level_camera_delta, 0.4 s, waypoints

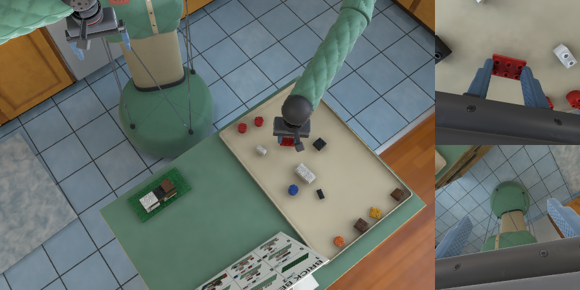R -316 886 660, 0 100 0, -97 0 -22, 110. L 198 1288 582, 0 100 0, -100 0 8, 41. Camera 1335, -3 91 40, 100 3 0

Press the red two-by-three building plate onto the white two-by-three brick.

R500500500 L366453438500477500459
